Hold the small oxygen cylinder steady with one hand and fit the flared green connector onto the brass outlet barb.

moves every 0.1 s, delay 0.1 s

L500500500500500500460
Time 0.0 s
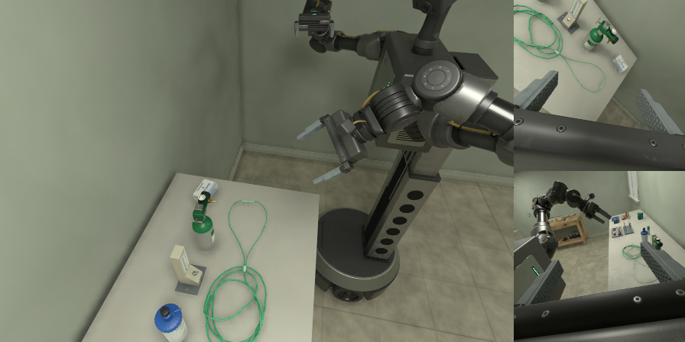C544 R552591513490507401401504510110e583633619 L530617379433573511474463589110e626573334

L497504496499501500460
L492511491498502499460
L485519484496504498460
L478527477494505498468
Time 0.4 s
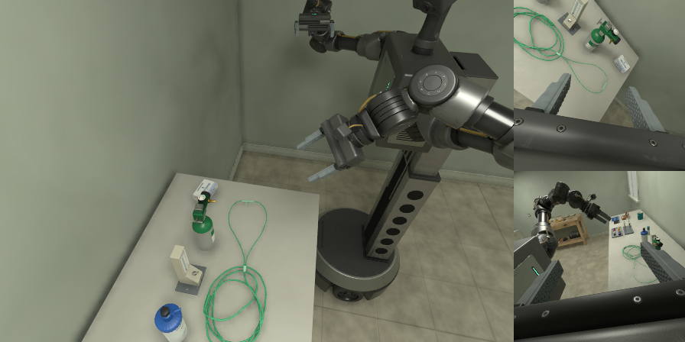C544 R552591514490507401401504510110e583633619 L527621375434574511477466591063e622577332

L473534471493506497500
L470538467492507497500
L469540465492508497500
L469540465491508497500
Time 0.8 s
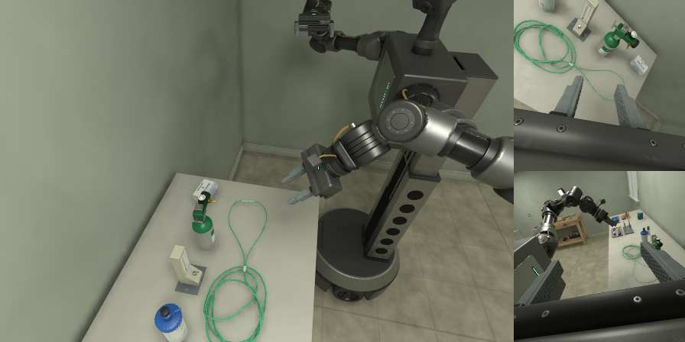C544 R552591513490507401401504510110e583633619 L515636362438578510485476596045e613586328

L468541464491508497500
L468541464491508497500
L468541464491508497500
L467540465491508497500
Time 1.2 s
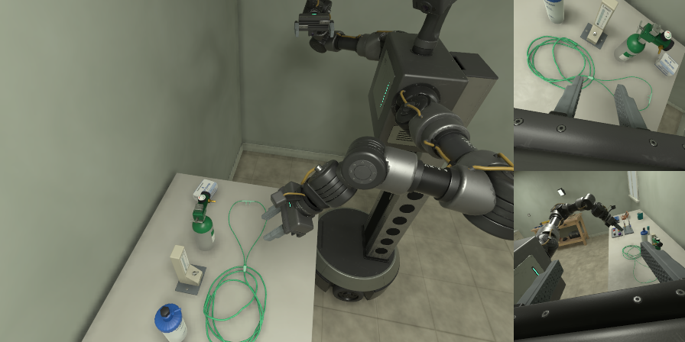C544 R552591513490507401401504510110e583633619 L502653348443582507496489599045e601596327

L467539465491508498500
L467540464491507498500
L468542464491507497500
L469545467491507497500
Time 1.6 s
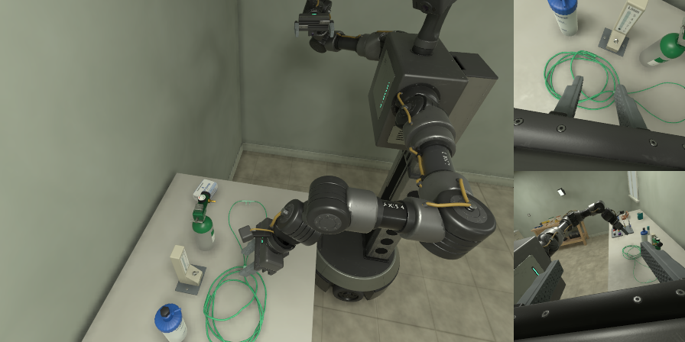C544 R552591514490507401401504510110e583633619 L489670333447585503507501600045e585618329

L470547472492507497500
L472548474492507497500
L476546480492506497500
L481542486493505498500
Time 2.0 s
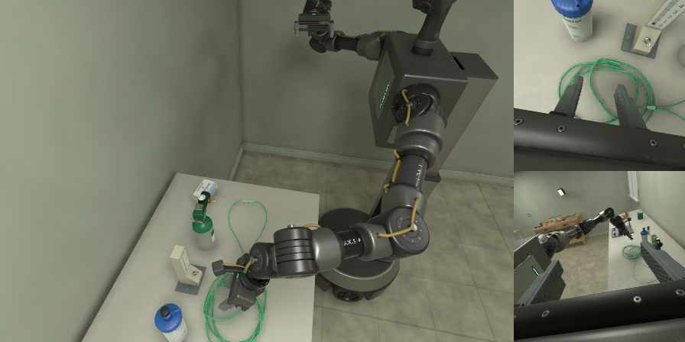C544 R552591513490507401401504510110e583633619 L478690322452588500518510598045e570633338

L486534492496503499500
L491524495497502500500
L495513498
L498505499
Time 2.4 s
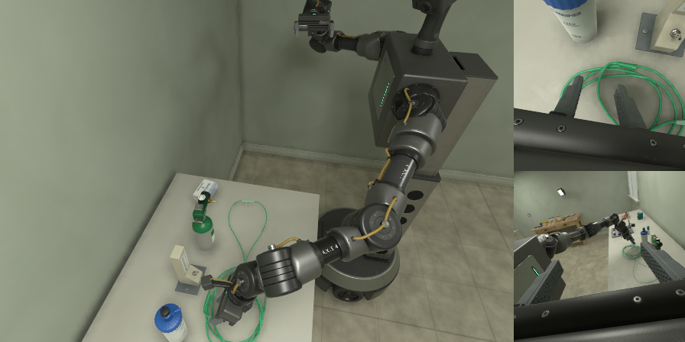C544 R551591513490507401401504510110e583633619 L474701320453588498522514597045e564636342

hold
hold
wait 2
L497508500500500500474
L494516500
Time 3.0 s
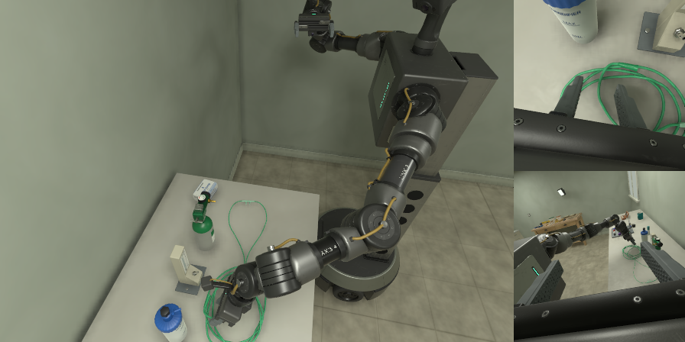C544 R552591513490507401401504510110e583633619 L474701320453588498522514597045e563637343

L494523501
L495523500
L497520500
L499514500
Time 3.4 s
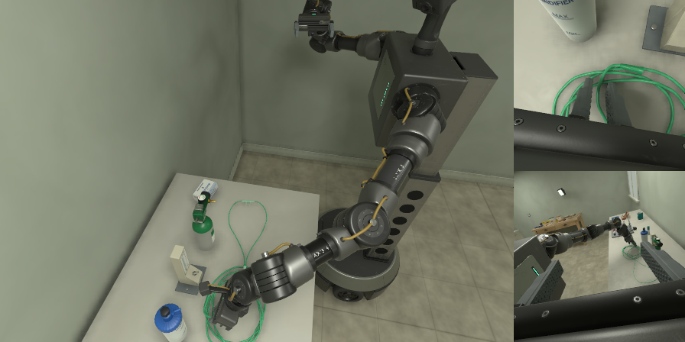C544 R551591513490507401401504510110e583633619 L471710320453588498522514597019e559640347

hold
L500502500
L500500500
hold
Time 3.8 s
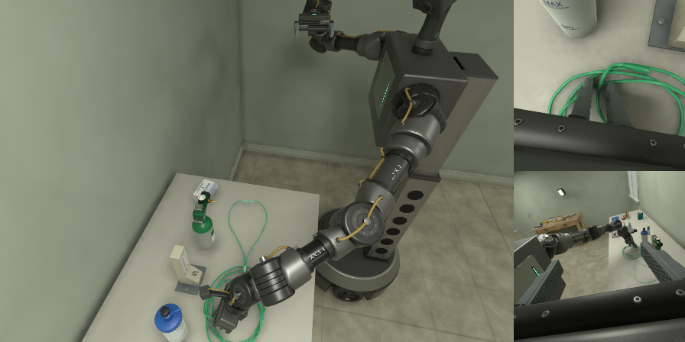C544 R552591513490507401401504510110e583633619 L471713320453588498522514597019e558641348

hold
hold
L500500500500500500481
hold
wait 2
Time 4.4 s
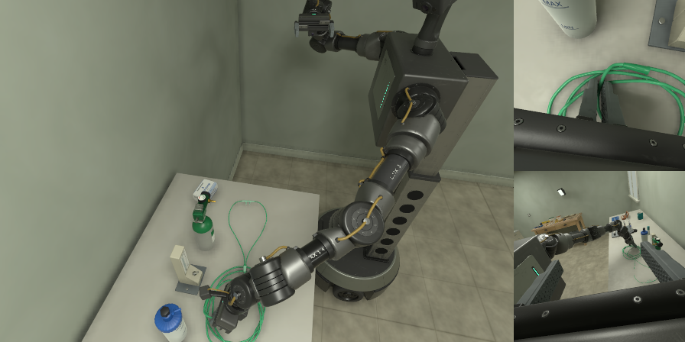C544 R552591513490507401401504510110e583633619 L471713320453588498522514597003e558641348

hold
hold
R501498500 L501497500
R500491500e500491500 L501491500e500491500
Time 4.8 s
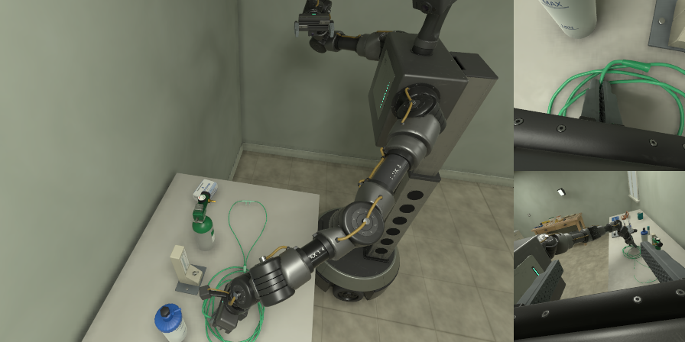C544 R552591513490507401401504510110e583633619 L471713320453588498522514597003e558641348

R500482500e500482500 L500482500e499482501
R501475501e500476500 L500475501e499476500
R501473501e499474500 L501472501e501475499
R501472500e499473500 L501471500e501474498
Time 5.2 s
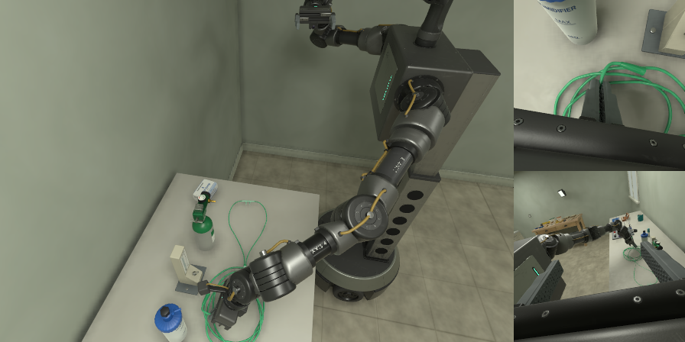C544 R552581514490507401401504510110e583624619 L471704320453588498522514597003e559632347

R500475500e500475500 L500475500e500475500
R500481500e502480501 L500481500e498478502
R500490500e502489501 L500490500e498487502
hold
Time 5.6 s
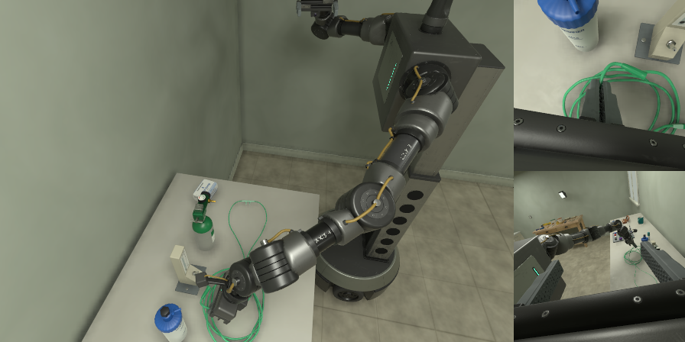C544 R552573513490507401401504510110e583615619 L471695320453588498522514597003e558623348

hold
hold
R500499500
hold
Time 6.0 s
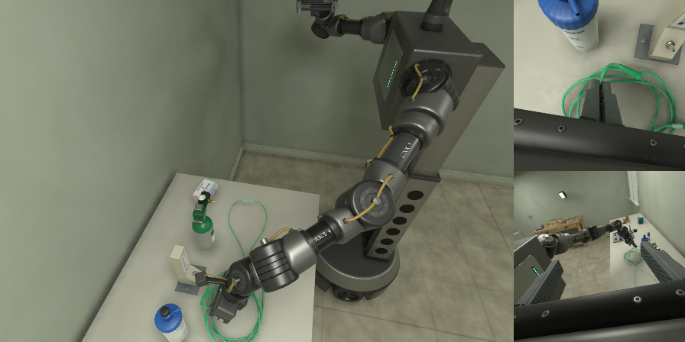C544 R552574513490507401401504510110e583615619 L471696320453588498522514597003e558624348

hold
hold
hold
hold
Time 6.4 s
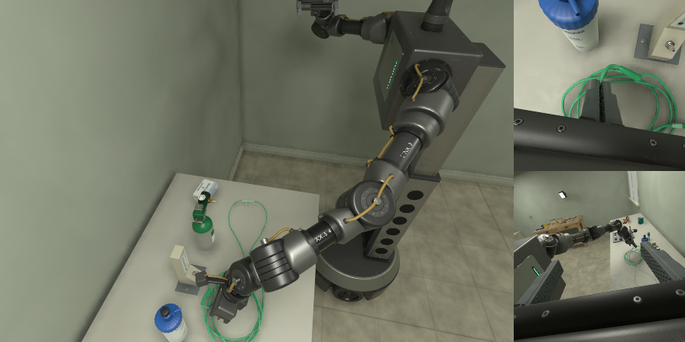C544 R552573514490507401401504510110e583615619 L471696320453588498522514597003e558624348

R500500500
hold
hold
hold
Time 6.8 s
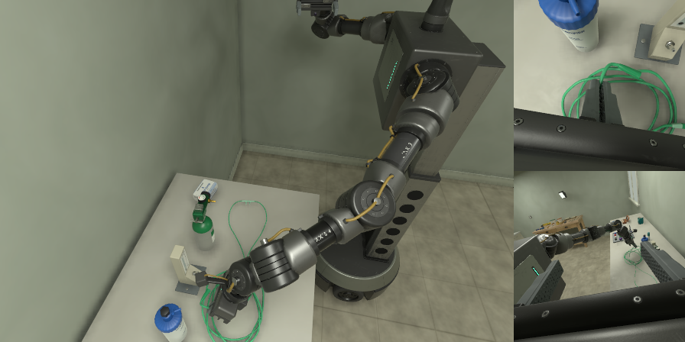C544 R552574513490507401401504510110e583615619 L471696320453588498522514597003e558624348

L501487502
L503472503
L507454505
L510443510
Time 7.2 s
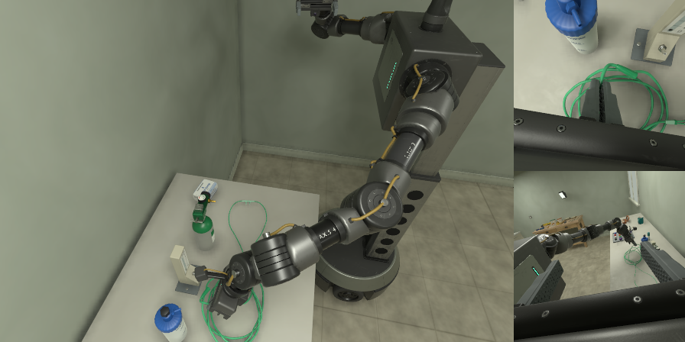C544 R551574513490507401401504510110e583615619 L472686321453588497522514597003e563620343

L514439517
L518442525
L522450531e520473483
L524458535e520469484
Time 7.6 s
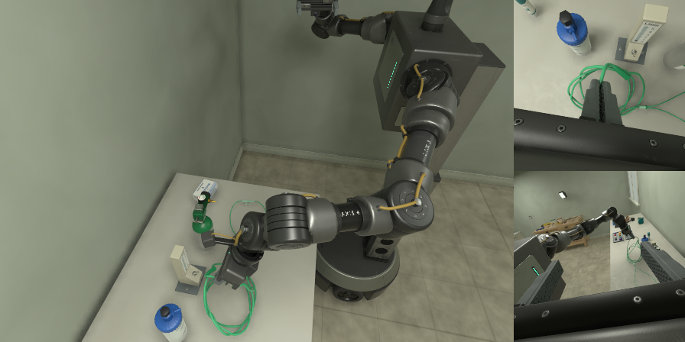C544 R552574513490507401401504510110e583615619 L479662330452588497521515597003e571611336

L521471530e517474488
L516482522e511484493
L508491511
L502497504
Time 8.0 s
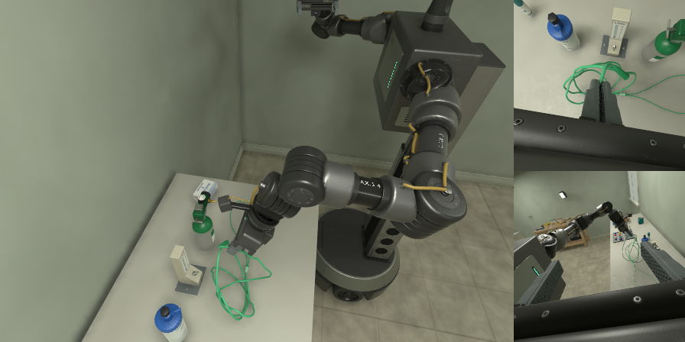C544 R552573514490507401401504510110e583615619 L486653340453588497522515597003e576603332

hold
hold
hold
hold
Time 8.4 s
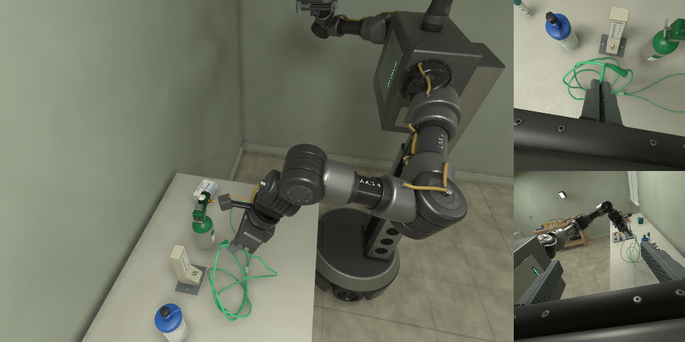C544 R552574513490507401401504510110e583615619 L486653340453588498522514597003e576603332

hold
L500499501
hold
hold
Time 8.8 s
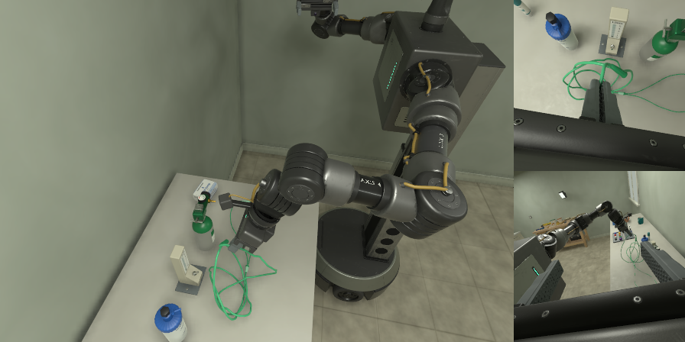C544 R552574513490507401401504510110e583615619 L486653340453588498522514597003e576603332

hold
hold
hold
hold
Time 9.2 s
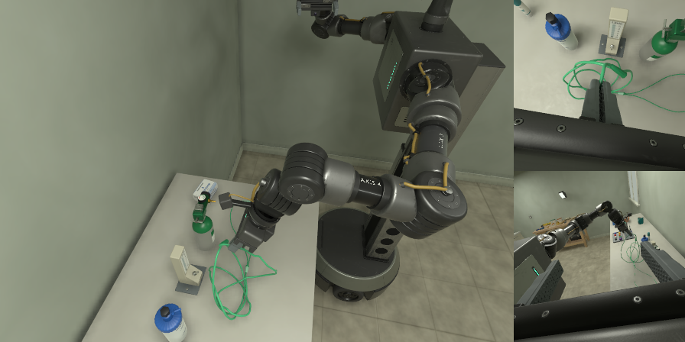C544 R552573514490507401401504510110e583615619 L486653340453588498522514597003e576603332

hold
R498508495501501500460 L504500508500501499500
R496517489501502500460 L510499518500502498500
R493527481502503500460 L515499529501504497500e503495498
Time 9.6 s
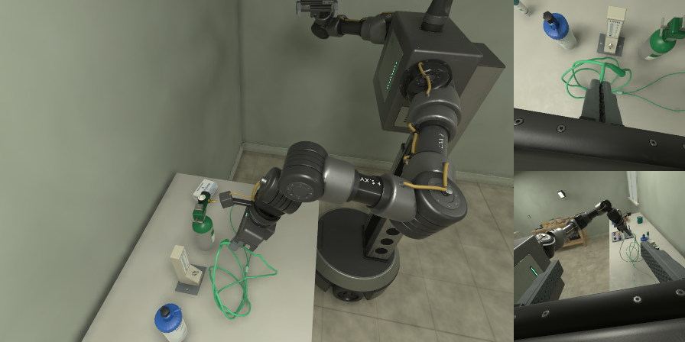C544 R551577511489508401401504511103e582617618 L487653344454589498523514596003e576603332

R490535476503504500460 L519499537501506497500e503493498
R488543471503505499460 L521500541501506496500e500493499
R487547469503506499471 L521500543502506496500e498494500
R486548468504507500500 L520500543502507496500e494494502
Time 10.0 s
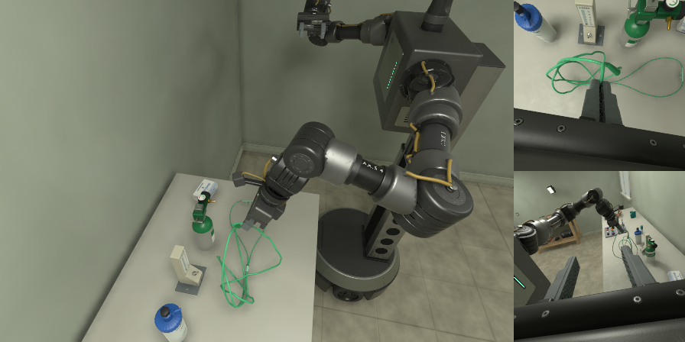C544 R546593500483512402402505518046e578626611 L495653360458591503531512594003e577600332

R486549467504507500500e493514486 L519500544502507495500e492491504
R486550466504506499500e490530471 L519501546502507495500e488489505
R486550468504506499500e492525477 L517500546501507496500e485489507
R486549468504507500500e495540463 L515500545501507496500e482490509
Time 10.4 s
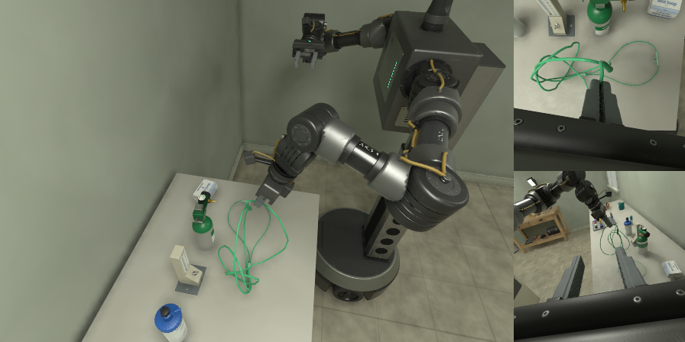C544 R540614486475517405404504526045e574636601 L503653378463593508541508591003e573596334

R485549468504507500500 L514500546502507496500e480490512
R486549467503506499500 L513501546502506496500e477490515
R486549467504507499500 L512502545502506496500e476489516
R487549467504507500500 L510502544502506496500e476486517
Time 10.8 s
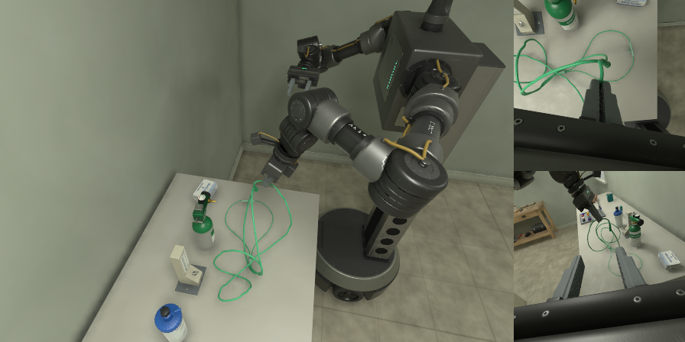C544 R534634472466522408406503535045e575652585 L508653397469594513549504587003e563592339

R486549467504506500500 L508501541502506497500e478482518
R484547466504506500500 L506500531501505498500e483483515
R483546464504506499500 L504500521501503498500e488489511
R482542462503506499500 L502500510e494494506
